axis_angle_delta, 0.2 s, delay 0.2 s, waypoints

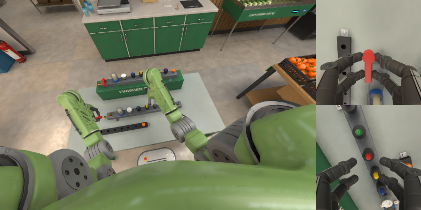R 484 -50 971, 0 0 -100, -95 32 0, 40, tips 18 -28 146, 18 28 147, -18 28 147, -18 -28 147. L 438 370 936, 0 0 -100, 100 7 0, 16, tips 18 16 146, 18 -16 146, -18 -12 145, -18 12 145. Base. Head -10 62. Camera 96 -10 1633, 46 -8 -88, -18 -98 0

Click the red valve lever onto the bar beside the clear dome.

right position: 0.0 0.0 0.0; gripper: 4.0; thumb: 0.0 0.0 0.1; index: 0.0 0.0 0.0; middle: 0.0 0.0 0.0; ring: 0.0 0.0 0.0
left position: 1.6 -4.8 0.3; rotation: -0.01 0.00 -1.00 50.5; gripper: 0.2; thumb: 0.0 -1.5 -0.7; index: 0.0 2.1 -1.0; middle: 0.0 1.6 -0.7; ring: 0.0 -1.6 -0.7
base: 0.0 0.0 0.0
head: -0.1 -0.1
